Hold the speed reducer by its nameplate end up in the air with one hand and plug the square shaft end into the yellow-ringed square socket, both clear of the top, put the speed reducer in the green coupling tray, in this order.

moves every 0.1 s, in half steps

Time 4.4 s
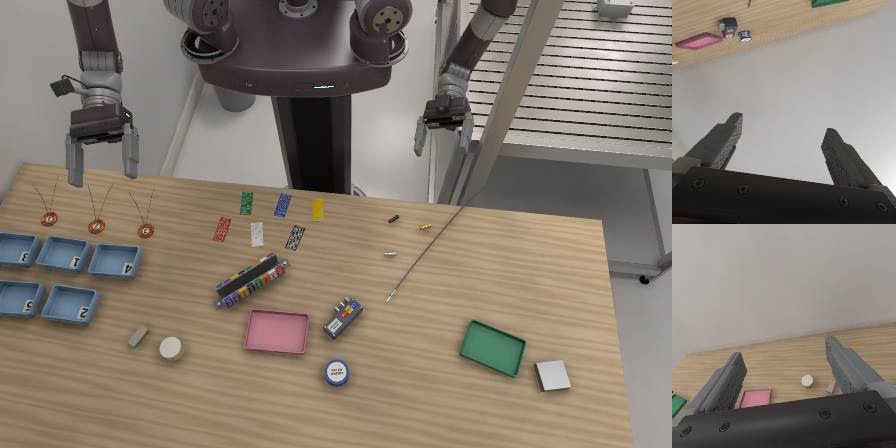C561 R393679373511529405401514493094e404599449 L552721418475507404588460474094e579650476

hold
R498500500 L496502490506498501500
L492504477514496502500
L491510463529492501500
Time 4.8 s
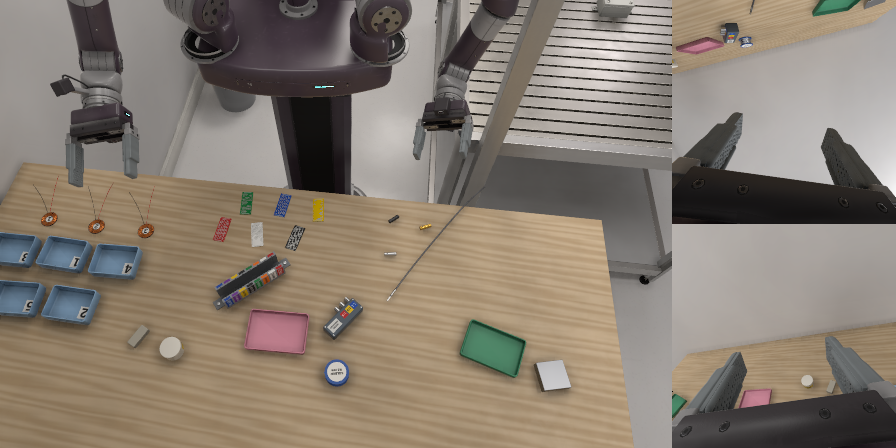C561 R393679373511529405401514493094e404600449 L551722414477514404589463473094e579648473

L492516455545488500472
L498522456559482502500
L508528462567474500492
L517528471569464500500
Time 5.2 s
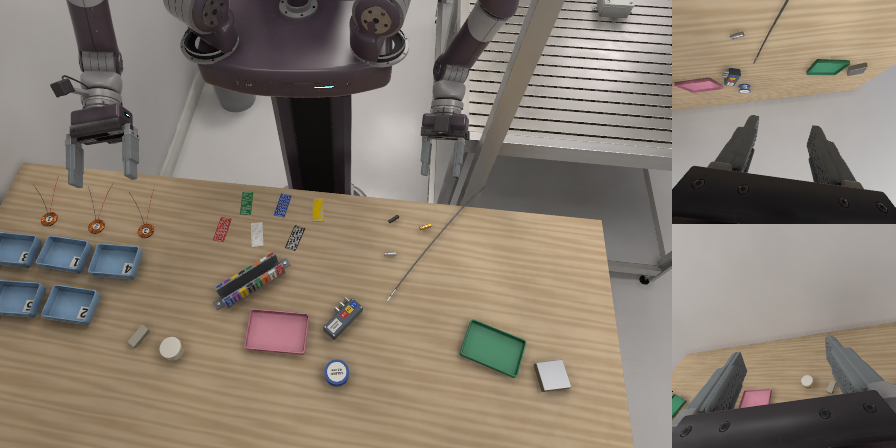C561 R393679373510529405401514494094e404600449 L552728404491555417594476474059e570631453

L524524477565456501500
L527522481558448504500
R500498502 L527520479548440508500
L518520475539434511500
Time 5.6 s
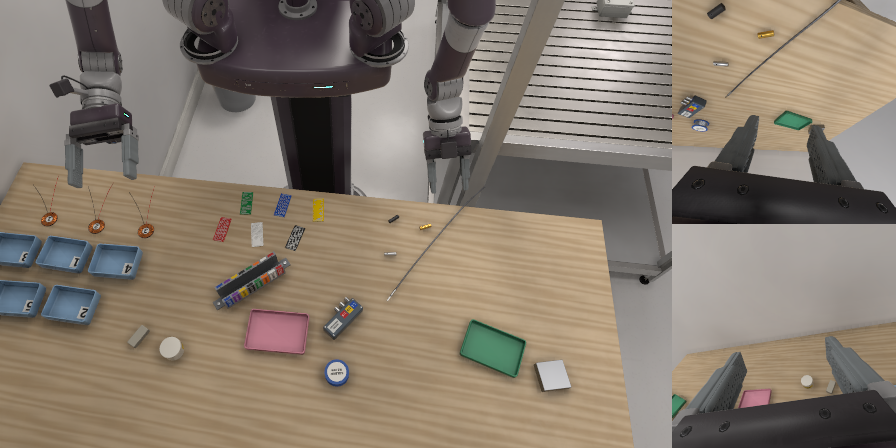C561 R393679373510529405401514494094e404599449 L558733399515584447599486507059e550617434

L505518473529430517500
L486518468520428523500
L469518461513428528500
L454518455506430535500
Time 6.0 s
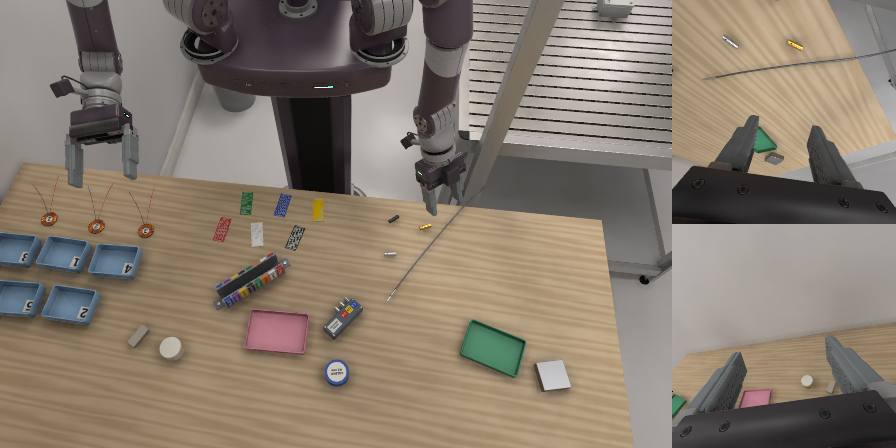C561 R393679373510529405401514494094e404599449 L554738391520593470582500557059e538616422

L443516451503432540500
L436514450501440540500
L435512453499448539500
Re500500498 L433508455499452539500e475542531
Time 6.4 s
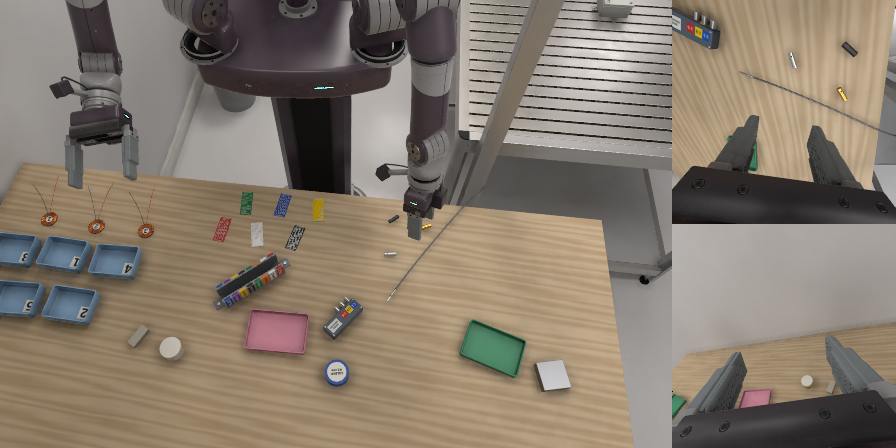C561 R393679372511529405401514493094e404599449 L539742380503597477546519587059e532622420

L422506447499450543500
L413510434499446551500
L414512426497442553500
L419510423497440553500
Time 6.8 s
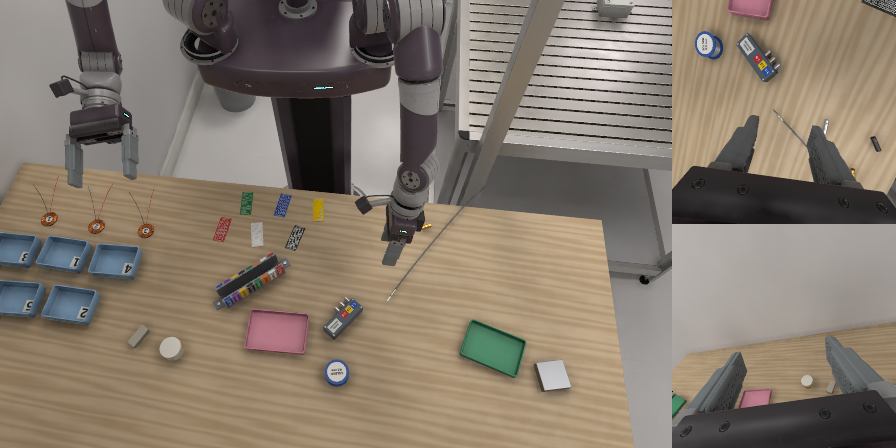C561 R393679373511529405401514493094e404599449 L520745366478594473496527596059e528631418

L430510425497440553500
L439510428499440551500
L449512432500442549500
L459518438502446546500
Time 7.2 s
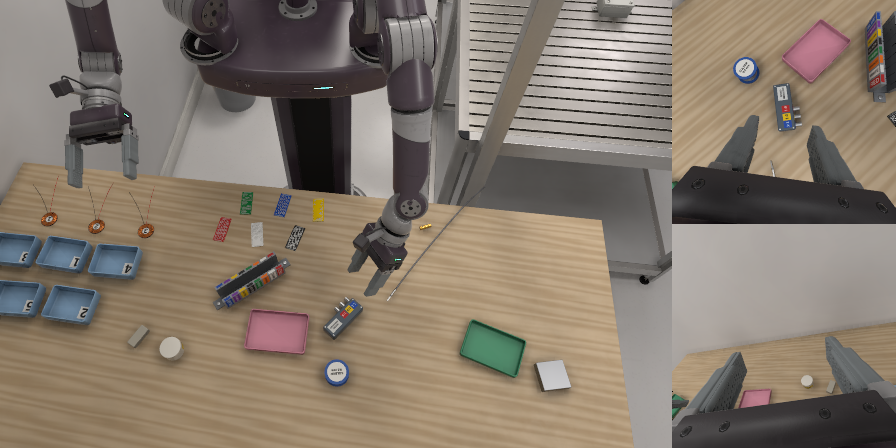C561 R393679373511529405401514493094e404599449 L506748349459582460447514584059e526643413

L469532451505456538500
L477546463505468526500
L486552478500482514500
L494552489499492506500
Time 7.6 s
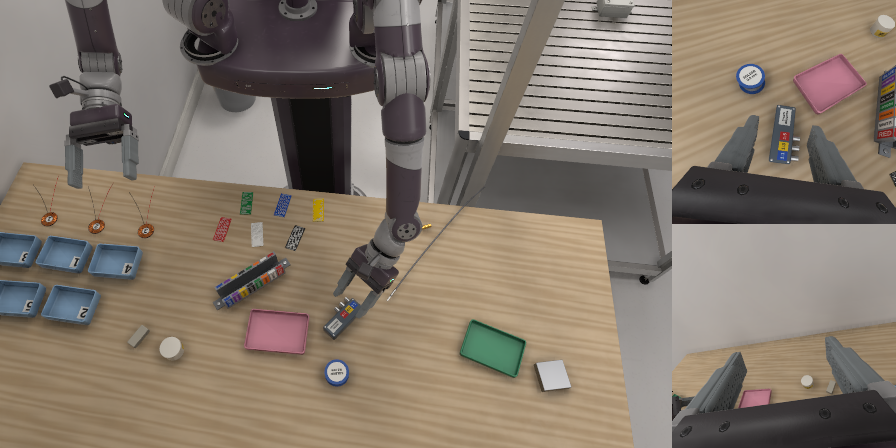C561 R393679372511529405401514493094e404599449 L500758342453576454430500571059e525656408

L499542496498496502500
L502530500
L504516501
hold
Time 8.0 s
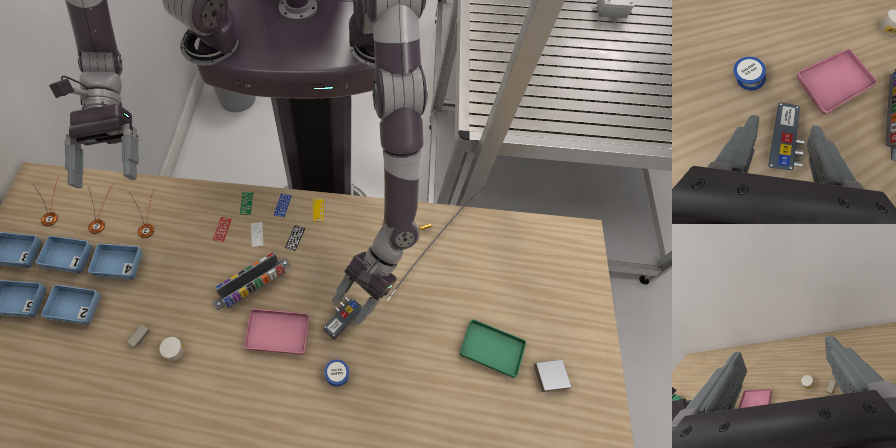C561 R393679373511529405401514493094e404599449 L500763341453575453429500571059e524663407

hold
hold
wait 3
L501496504
hold
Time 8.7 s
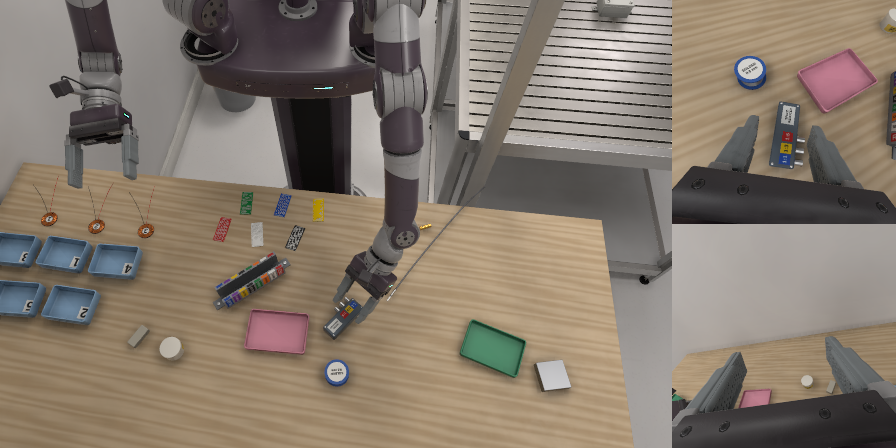C561 R393679373511529405401514493094e404599449 L500763341454575453429500570059e524663407

hold
hold
L496506499
L489514496
L480522491
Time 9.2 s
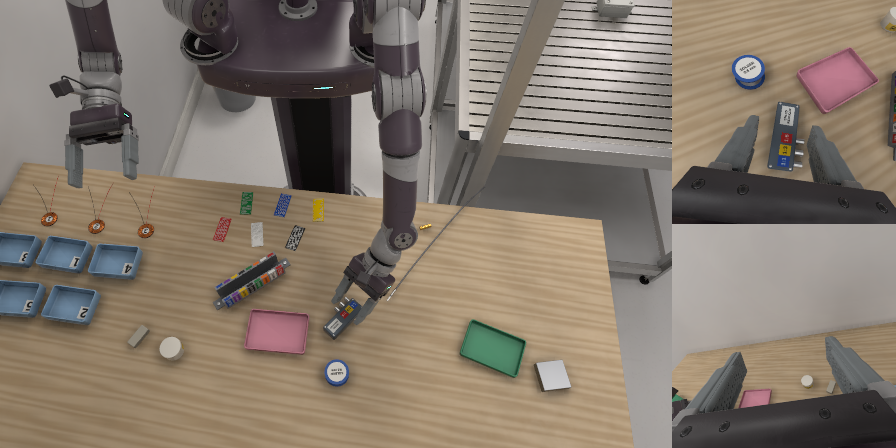C561 R393679373511529405401514493094e404599449 L499765340454575454429500571059e524665407

L476530488500500500497
L477532486
L481530485500498500500
L486528488
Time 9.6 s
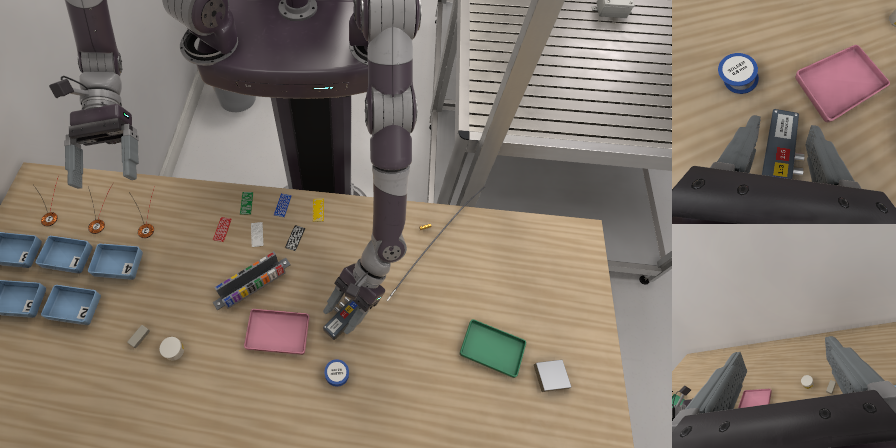C561 R393679373511529405401514493094e404599449 L494772337454576454429499570056e520673404

L488524490498500500497
L491516494
L495510497
L500502498500498498500
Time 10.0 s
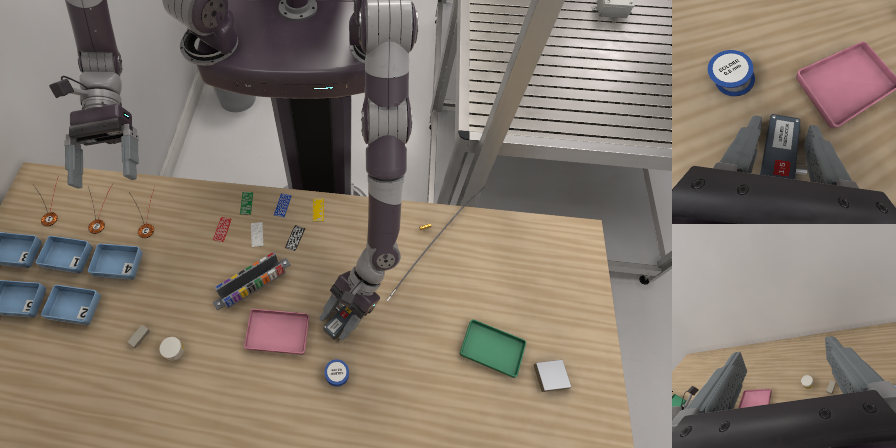C561 R393679373511529405401514493094e404599449 L491777335453575454429500571053e519678403

hold
L500498502500500500500
hold
hold
L500498502500500500460
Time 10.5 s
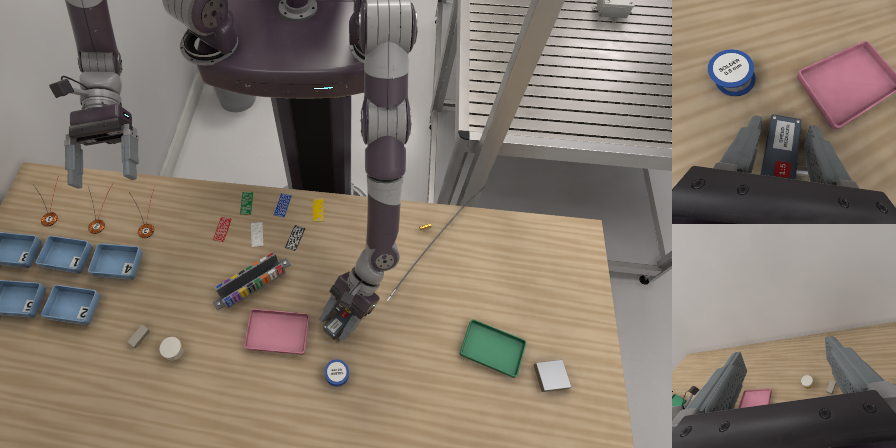C561 R393679373511529405401514493094e404599449 L491777335454576454429500570053e519678403

L500498502500500500460
L500498502500500500465
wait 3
R513508502500494502500 L500490502
R528520499503486506500 L501484504
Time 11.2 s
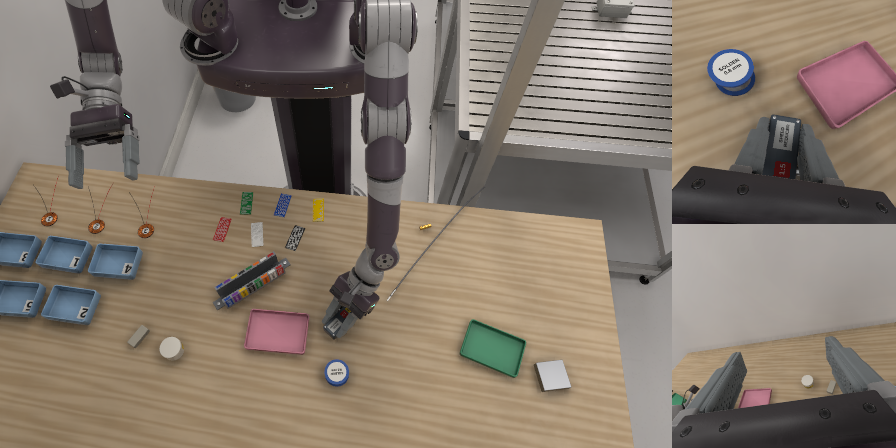C561 R394680373512529405401514492094e404600448 L491776335454576454429500570036e519677403

R548536496506474509500 L499478508500508500500
R566552494509462515495 L501474520500516500500
R580568494509454519500 L502476532500526500500
R593578496512446520493 L502482544500534500500
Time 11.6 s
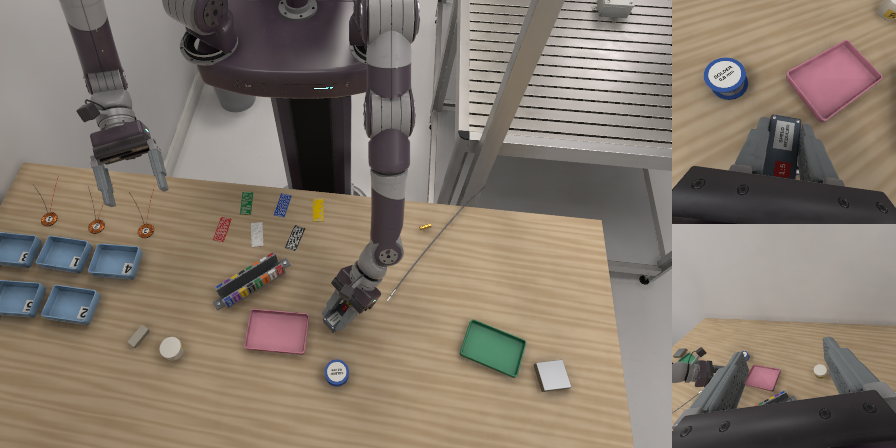C561 R407691371533537413406505467089e401605440 L491772339450576459437500578036e521672403

R597580495512444520500 L501490555500542502500
R597582497512444520495 L503496562500550502500
R597582499512444520500 L504500566500552500500
R593582500512444522495 L506500566500552500500
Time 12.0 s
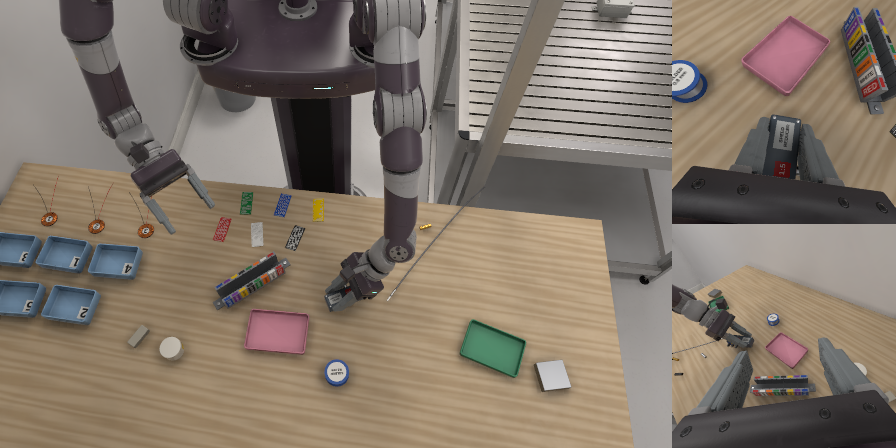C561 R428710369558551437428496431078e403615426 L492771351438576478467501595036e525670402

R591582498512444522500 L504504560502546500500
R589580499514444520495 L503508552502538500500
R587582499514444522500 L503512540500528500500
R585580499512446522495 L503514526500520502500
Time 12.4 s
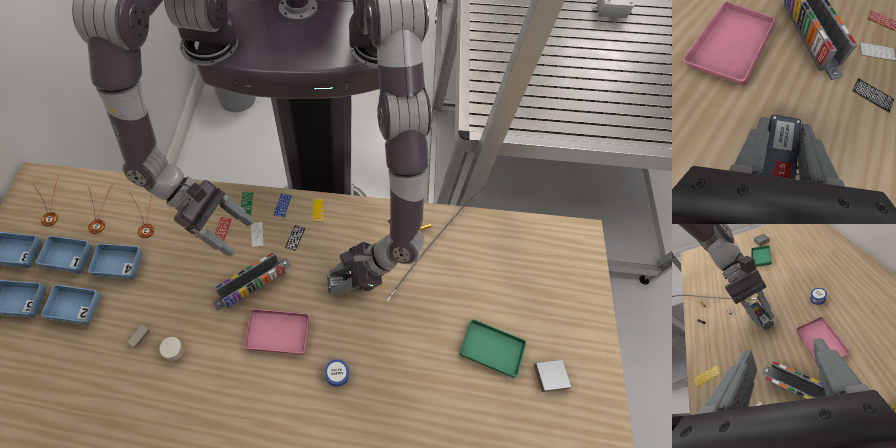C561 R448729368569566471465496406068e413627411 L493773362435576497496501600036e527672402

R575570501509452519500 L502512514e501522504
R563558501507458515495 L501508506
R545542500504470511500 L499502504
R527526501503482508500
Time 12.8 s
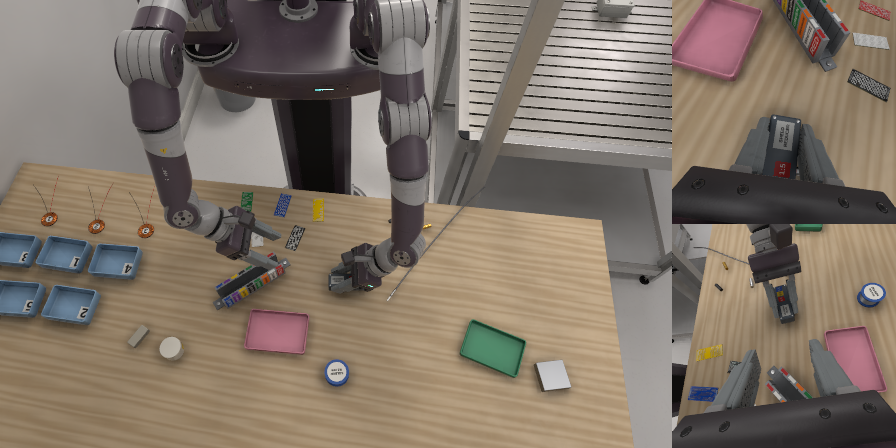C561 R462742367566575497496499400058e424638402 L493775363434575500500500600036e527675402

R511510502501492504500
R502500502
L500498502
R500498502500500500500 L500498502500500498500
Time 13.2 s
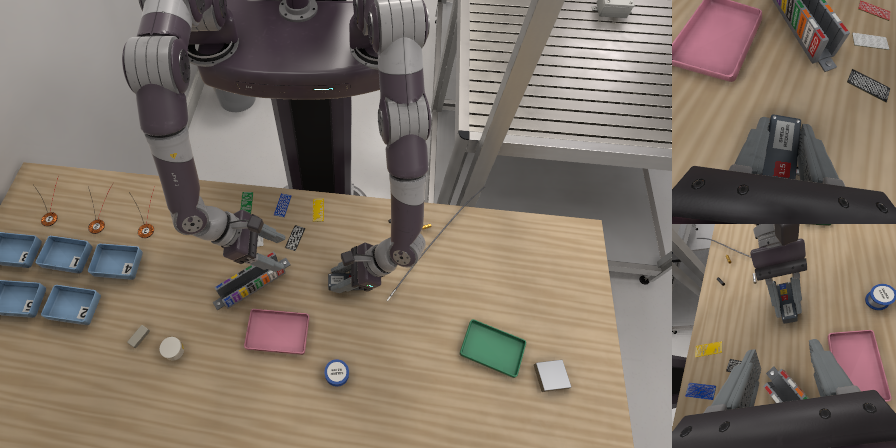C561 R464744367564577500500500400058e426639401 L493776363434575500500500600036e527675402

hold
hold
hold
R499498504
hold
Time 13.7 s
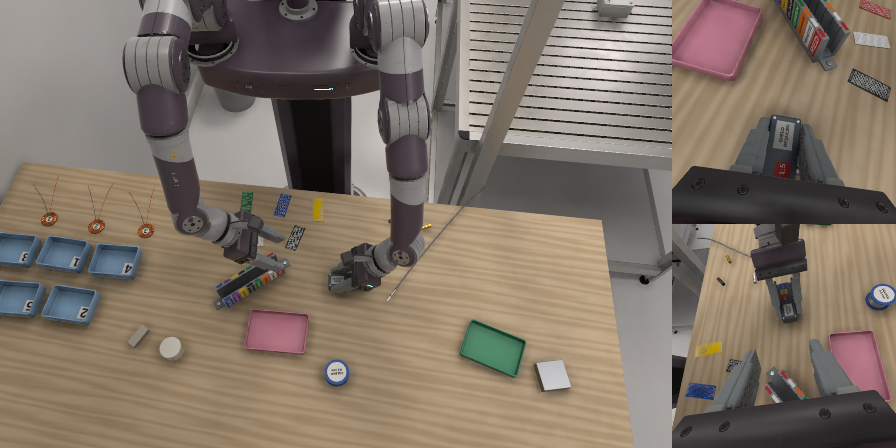C561 R464744367564577500500500400058e426639401 L493776363435576500500500600036e527675402

L498496502
hold
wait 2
L500500502
L500502502
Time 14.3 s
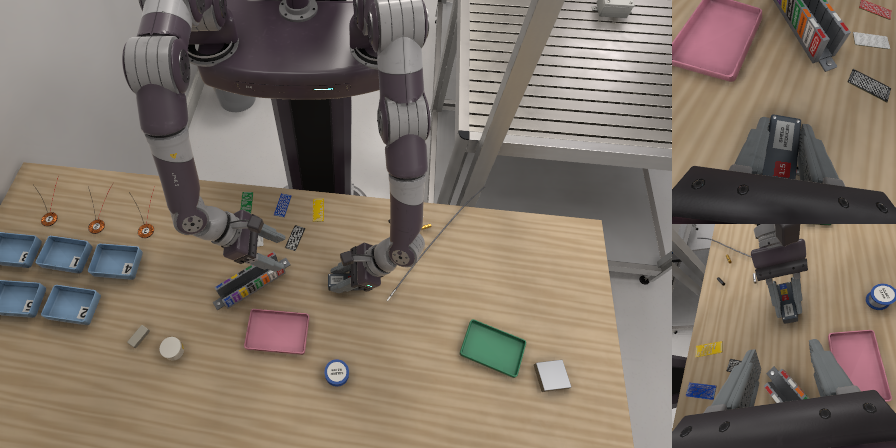C561 R464744367564577500500500400058e426639401 L493776363435576500500500600036e527675402

L500504502
L500506502
L500506502
L500496502
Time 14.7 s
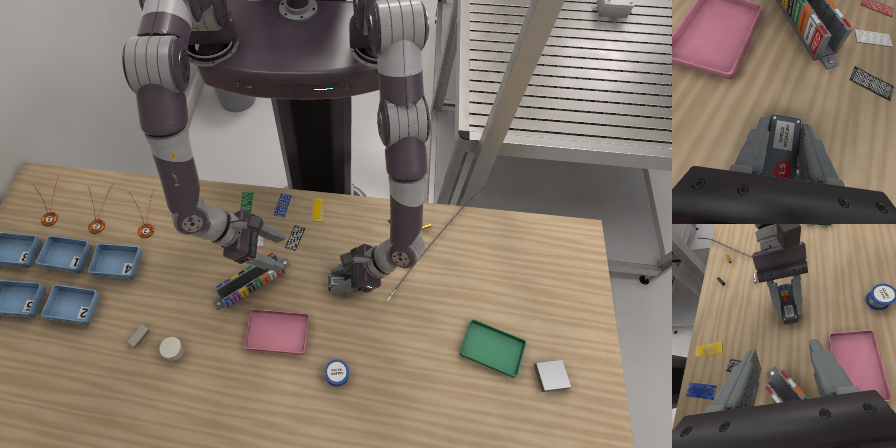C561 R464744367564577500500500400058e426639401 L493777363435576500500500600036e527676402

hold
hold
hold
L499496504
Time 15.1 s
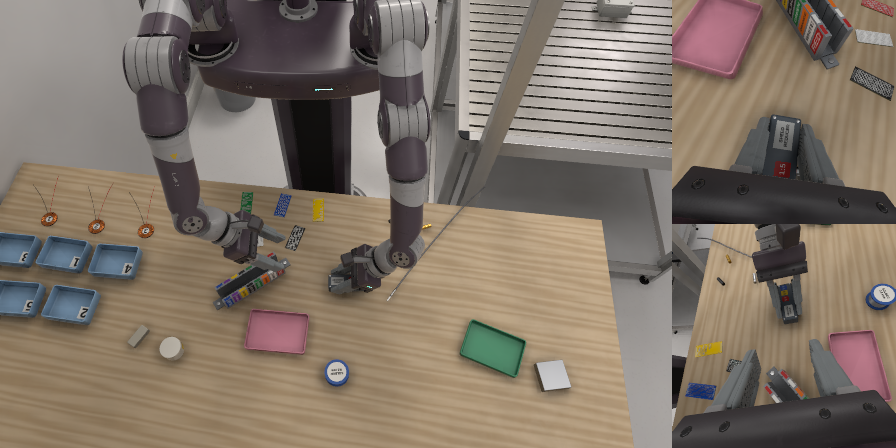C561 R464744367564577500500500400058e426639401 L493777363435576500500500600036e527676402

hold
L498498502500500500517
hold
hold
